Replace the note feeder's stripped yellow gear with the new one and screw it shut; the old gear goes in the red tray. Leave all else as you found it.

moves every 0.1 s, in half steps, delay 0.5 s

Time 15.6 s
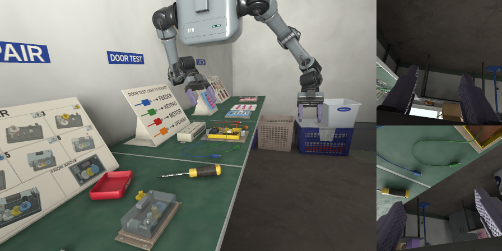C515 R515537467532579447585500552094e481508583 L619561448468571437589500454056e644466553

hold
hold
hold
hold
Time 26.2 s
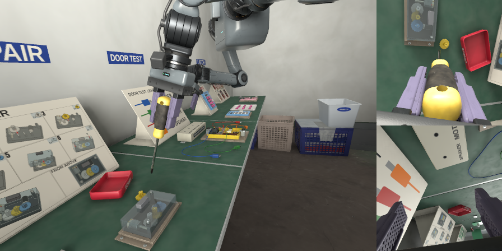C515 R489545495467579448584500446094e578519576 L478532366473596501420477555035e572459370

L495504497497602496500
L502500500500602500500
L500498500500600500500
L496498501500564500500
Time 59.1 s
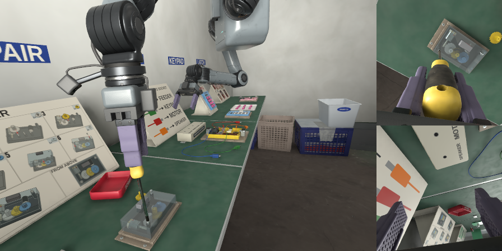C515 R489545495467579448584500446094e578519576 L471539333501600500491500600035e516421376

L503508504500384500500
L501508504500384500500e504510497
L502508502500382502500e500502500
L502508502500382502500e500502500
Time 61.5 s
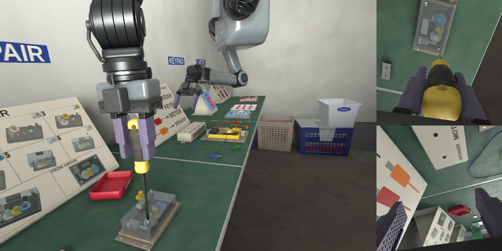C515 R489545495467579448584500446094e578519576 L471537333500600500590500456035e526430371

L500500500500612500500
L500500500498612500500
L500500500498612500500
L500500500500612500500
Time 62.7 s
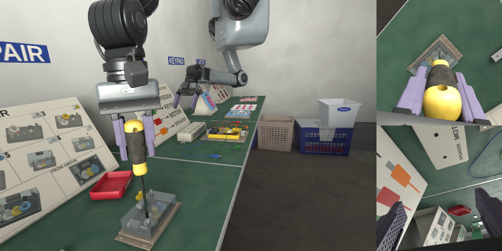C515 R489545495467579448584500446094e578519576 L471537334500600500401500489035e514417379

L500498500500612500500e498500500
L498498498500612500500e500500500
L498500500500612500500e500500500
L500500500500612500500e500500500
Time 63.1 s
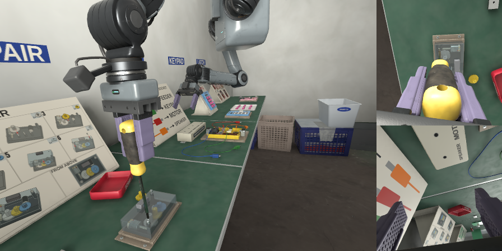C515 R489545495467579448584500446094e578519576 L471537334500600500427500568035e508416383

L500500500500612500500e500500500
L500498500500612500500e502500498
L500498500500612500500e502500498
L500500500500612500500e494500503
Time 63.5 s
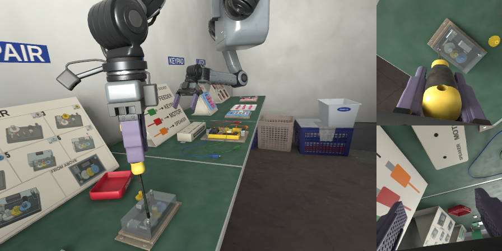C515 R489545495467579448584500446094e578519576 L471537334500600500504500600035e507416384

L500500500500612500500e485502509
L498500500500604500500
L500500500500564500500
hold
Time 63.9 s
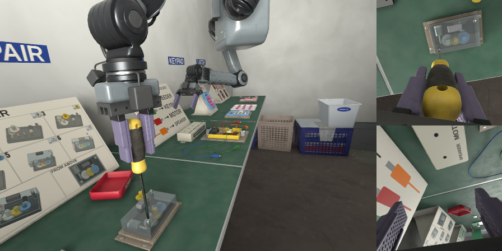C515 R489545495467579448584500446094e578519576 L471537334500600500578500562035e507416384

L502500500500502500500
hold
hold
hold
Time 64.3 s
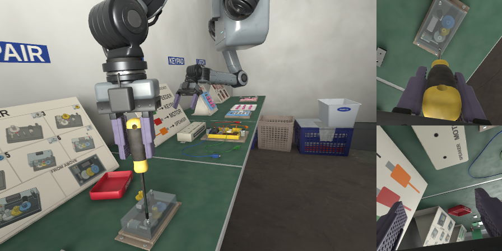C515 R489545495467579448584500446094e578519576 L471537334500600500599500483035e504416386

L500502500
L500510502
L500516500500494500500
L500512500500454500500
L502508500500410500500
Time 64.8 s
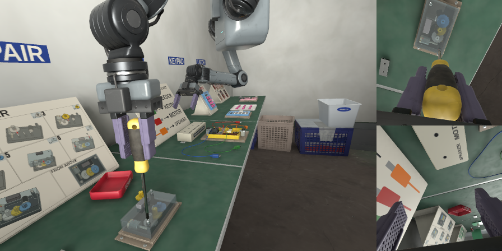C515 R489545496467579448584500446094e578519576 L471538334500600500597500474035e504416386

L502508500498390500500
L504508499498386500500
L504508499498386500500
L504508499500386502500
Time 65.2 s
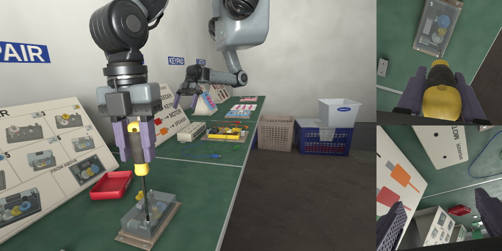C515 R489545495467579448584500446094e578519576 L471539334500600500598500481035e504417386

L504508501500386502500e536520473
L504510501498386500500e534522475
L504510501500386500500
L504510501500386500500
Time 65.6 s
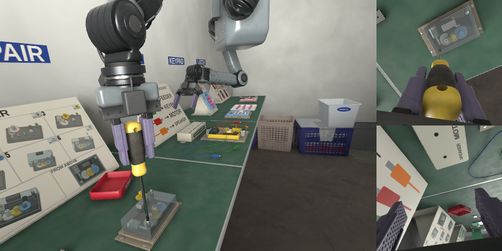C515 R488545495467579448584500446094e578519576 L471539334501600500581500559035e509418382

L505508503500386500500
L505508503498388500500
L505508503500386502500
L505508503500386502500
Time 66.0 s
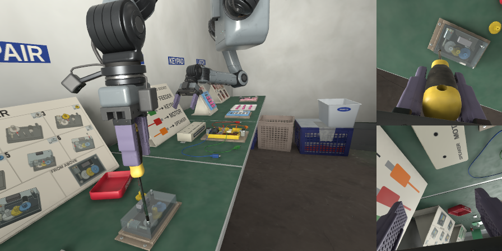C515 R488545495467579448584500446094e578519576 L471539333500600500508500600035e516421377

L503508504500386500500
L503508504500386500500e504510497
L503508504500388502500e502500500
L503508504500388502500e500502500
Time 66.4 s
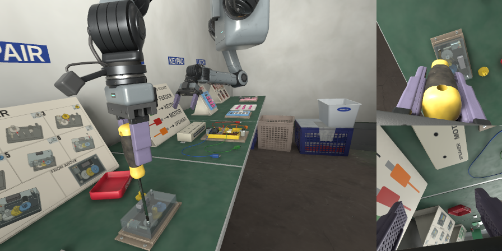C515 R489545495467579448584500446094e578518576 L471539333500600499430501571035e521425374

L500508502500386500500e504510497
L500508502500386500500e502508498
L500508502500386502500e500500500
L500508502500386502500e502500500
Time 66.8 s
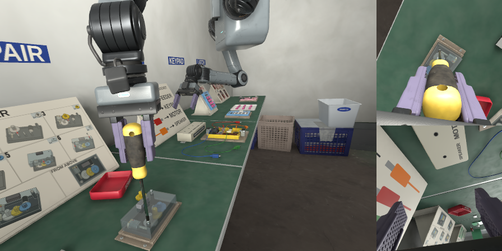C515 R489545495467579448584500446094e578518576 L471539333500600499400500493035e523428372

L500508502498386500500e500502500
L500508502498388500500e504506497
L502508500498388502500e506504497
L502508500498386502500e502500500
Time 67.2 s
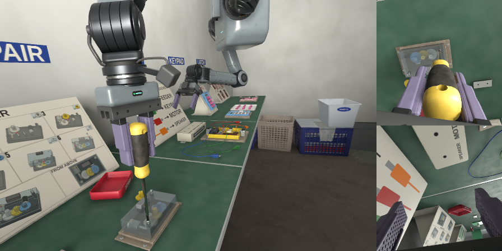C515 R488545495467579448584500446094e578518576 L471539333501600500441500420035e523428372

L502508500498386500500e506508497
L502510500498386500500e511514494
L502510500498386500500
L502508500498394500500
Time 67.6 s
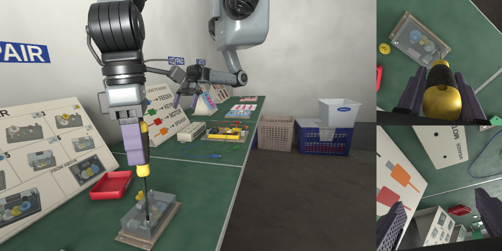C515 R488545495467579448584500446094e578518576 L471539334501600500522500402035e523428372

L504498499498434500500
L504490499498484500500
L502488500500544500500
L500494500500590500500
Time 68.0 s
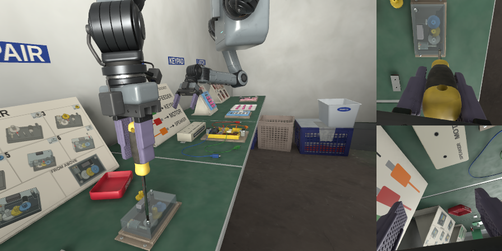C515 R488545495467579448584500446094e578519576 L471539334500600501589500453035e524429372

L498498500500608500500
L500500500500612500500
L500498500500612500500
L500498500500612500500
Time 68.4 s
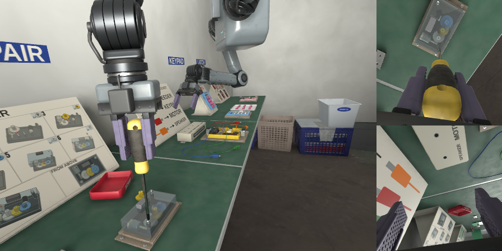C515 R489545496467579448584500446094e578519576 L472538334500600500599500484035e526431371

L498500500500612500500
L498500500500610500500
L500500502500610500500
L502500500500612500500
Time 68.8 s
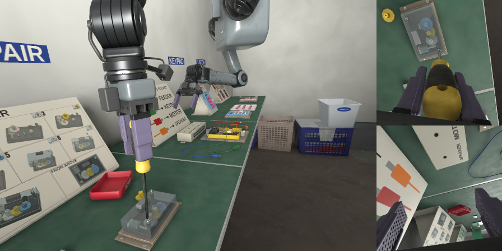C515 R489545496467579448584500446094e578519576 L472537334500600500556500417035e525427372

L502498498498612500500
L500498500498612500500
L500500500500612500500
L500500500500612500500
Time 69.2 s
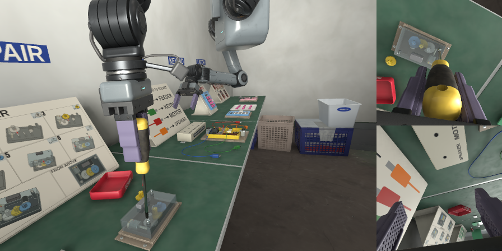C515 R489545496467579448584500446094e578519576 L471537334500600500474500404035e521423374

L500500500500610500500
L500500500500610500500
L500500498500612500500
L500500500500612500500
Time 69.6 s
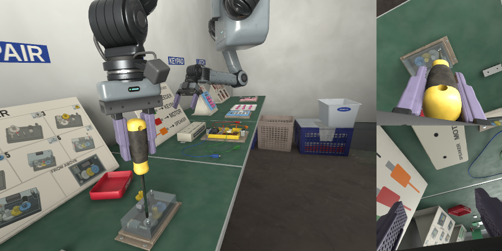C515 R489545495467579448584500446094e578519576 L472537334500600500409500457035e517418377

L500498500500612500500e484498511
L500500500500612500500e498500500
L500500498500612500500e502502498
L500500498500612500500e498500502
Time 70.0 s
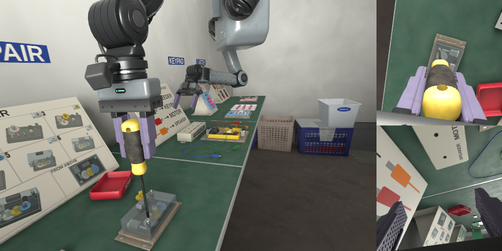C515 R489545495467579448584500446094e578519576 L472537334500600500409500540035e511416381

L498498500500612500500e500500500
L498498500500612500500e504500497
L500500500500612500500e500500500
L500500500500612500500e498500500
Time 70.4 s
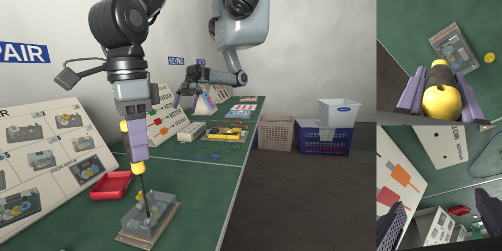C515 R489545495467579448584500446094e578519576 L472537334500600500471500596035e507415384

L500500502500612500500e502500498
L500500500500612500500e500500500
L500500500500612500500
L500498500500604500500
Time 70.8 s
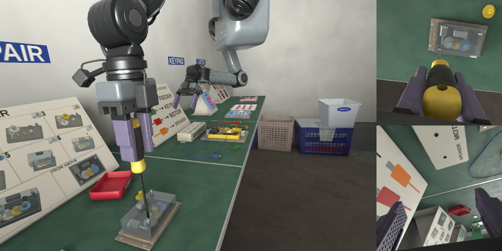C515 R489545495467579448584500446094e578519576 L471537334500600500554500584035e507415384

L500498500500564500500
L500500500
L500500500500502500500
hold
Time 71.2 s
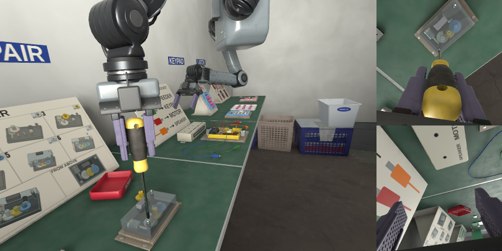C515 R489545495467579448584500446094e578519576 L471537334500600500599500514035e507415384

hold
L498500500
L498502500
L498510500
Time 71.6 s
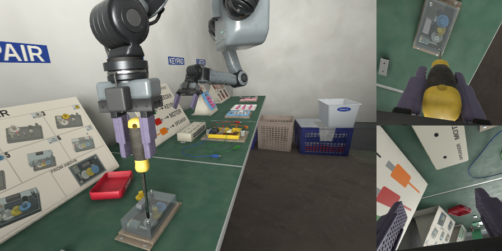C515 R489545495467579448584500446094e578519576 L472537334500600500597500475035e504416386

L500516500500492500500
L500512500500454500500
L500508500500410500500
L502508500498390500500
L504508499498386502500
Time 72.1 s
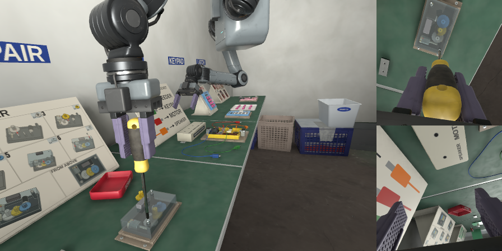C515 R489545495467579448584500446094e578519576 L471538334500600500597500475035e503416386

L504508499498386502500
L504508499500386502500
L504508499500386502500
L504508501498386500500
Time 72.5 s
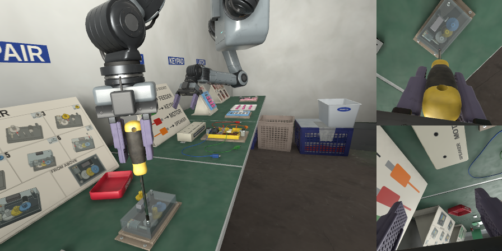C515 R488545495467579448584500446094e578519576 L471539334501600500598499520035e505417384

L502508502498386500500
L504508501500386502500
L504508501500386502500e532530478
L505508503500386500500
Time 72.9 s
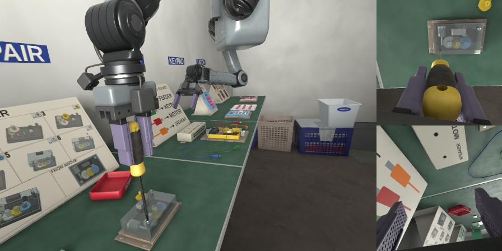C515 R489545495467579448584500446094e578519576 L471539333500600500549500587035e512418380

L503508504500386500500
L503508504500386502500
L503508504500386502500
L503508504500386502500e511512494
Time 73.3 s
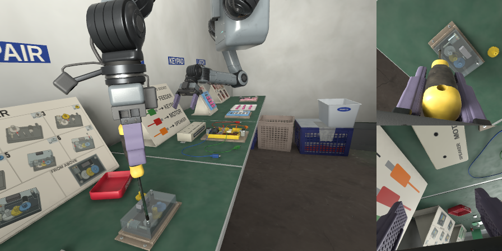C515 R489545495467579448584500446094e578519576 L471539333500600500465500594035e518422376

L503508504500386502500e506506497
L501508504500386502500e504506497
L500508502500386502500e500502500
L500508502500386502500e502500500
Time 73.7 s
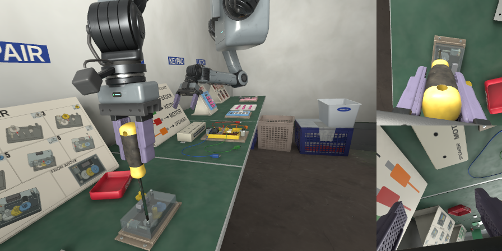C515 R489545495467579448584500446094e578519576 L471539333501600499406501534035e522427373

L500508502500386502500e506508497
L500508502498386502500e506504497
L500508502498388502500e500500500
L500508500498388502500e500500500
